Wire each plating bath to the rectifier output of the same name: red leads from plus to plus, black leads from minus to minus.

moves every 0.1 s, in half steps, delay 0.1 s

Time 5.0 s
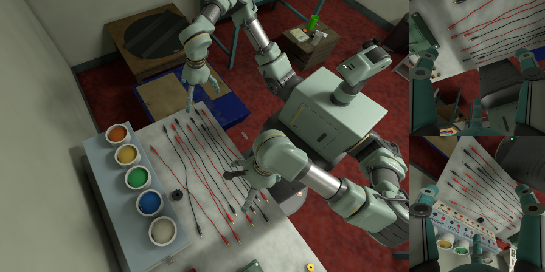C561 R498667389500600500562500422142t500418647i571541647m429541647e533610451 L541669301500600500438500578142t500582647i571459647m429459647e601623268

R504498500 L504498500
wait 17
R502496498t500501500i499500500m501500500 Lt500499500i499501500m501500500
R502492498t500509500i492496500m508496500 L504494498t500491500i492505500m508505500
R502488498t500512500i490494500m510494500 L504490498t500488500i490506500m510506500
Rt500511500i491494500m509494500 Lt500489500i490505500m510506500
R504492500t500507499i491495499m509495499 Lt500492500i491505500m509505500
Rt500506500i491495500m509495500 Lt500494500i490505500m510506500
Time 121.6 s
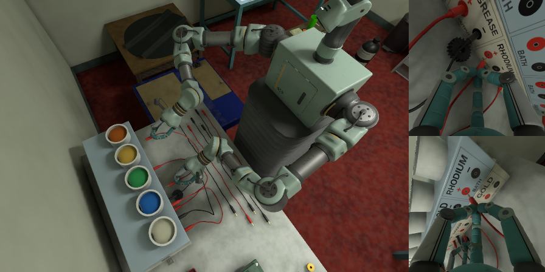C561 R451714370430557458549582530002t500492645i509504646m492504646e487664463 L477736326429561464446421473002t500508645i509497646m491497646e558675295

R489496491 L489498491
R493496493 L492496495
R496496496
L498496498
hold
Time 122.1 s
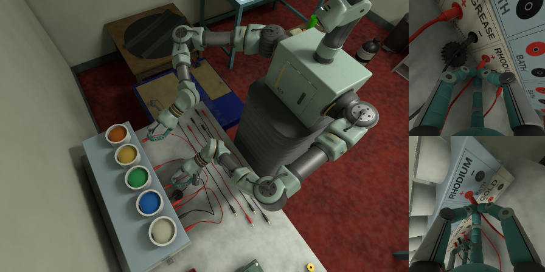C561 R448714368430557457549582530002t500492645i509504646m492504646e487663462 L474737324429560464446420473002t500508645i509497646m491497646e557675295

L500498498
hold
Ri495498498
R500498498t500502499i494498498m506497497 L500498498t500498499i494502497m506502497
R494498495m507497497 L495498493m507502497
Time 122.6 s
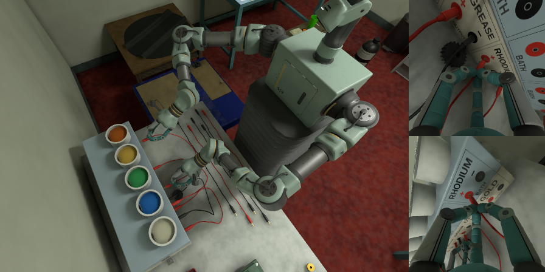C561 R448714368430557457549582530002t500492645i509504646m492504646e487663462 L473736324429560464446420473002t500508645i509496646m491497646e557675295

R489498491t500503499i493498497 L487498491
R483498488 L483498486t500498499
R481496488i493497497m507497496 L481498486
R481498488 L480498484
R477494488t500502499 L481498486i494503497
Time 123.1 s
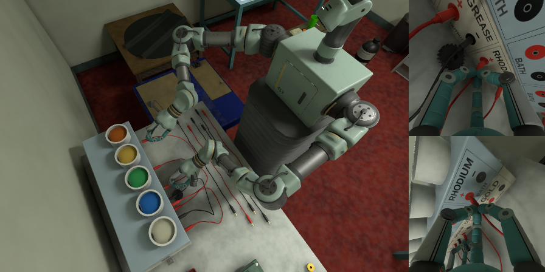C561 R447714367431558457549581531002t500494645i508507646m492506647e486663461 L472737323429561464446420473002t500507645i509495646m492496646e557674296

R473494485 L478498482
R470492483m508494496 L476498479
R466494480 L470498477
R462494480 L469498475i493505497
R462496480 L469498473
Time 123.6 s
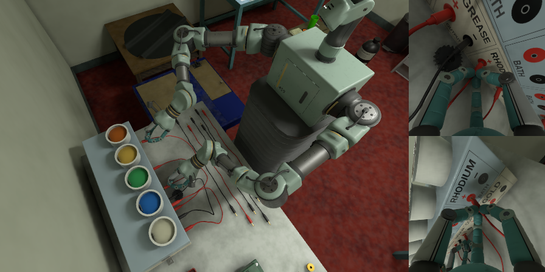C561 R446714367431559457550581531004t500495644i509510647m491508647e486663459 L470736323429561464445421473003t500507644i509492646m492494646e556674296

R462496482
R468502482 L470502475
R491508491t500499501i496498498m505499498 L474502477
R510506501 L486500482m507507497
R521506508 L497502490i493508497
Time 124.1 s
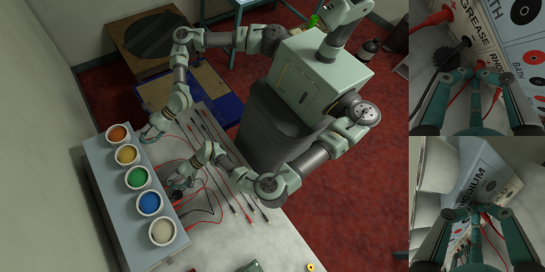C561 R441713364430557457548582530002t500493645i510503646m491503646e486663457 L469736322430562465444422473005t500506644i509490645m492492646e556673296

R527506511t500498500i498501499m502501499 L503502494t500503501i496506499m503505498
R527504513t500493501i502504500m497504500 L504502496t500508502i502503500m497501500
R523500510t500490501i505506500m494506500 L504498498t500511502i506499501m493498501
R519498508i505506501m494507501 L506498499i507499501m493497501
R515494506i505505500m495506500 L508496501i508499502m493497501
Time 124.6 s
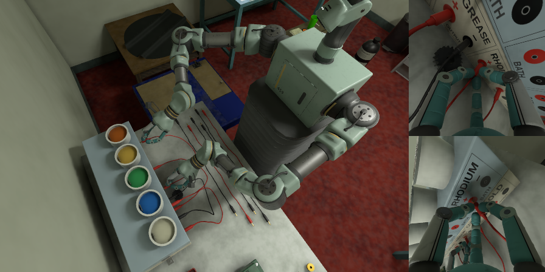C561 R444714366430557457549582530013t500485647i513507646m487506646e486663459 L470736322429561464445421473013t500515646i511492645m488493646e556674296

R512492503t500498500i502502500m498503500 Li505499501
R510492503m499500500 L510492503i501499500m499499500
Rm500499500 Lm501500500
Li499500500
R504496500
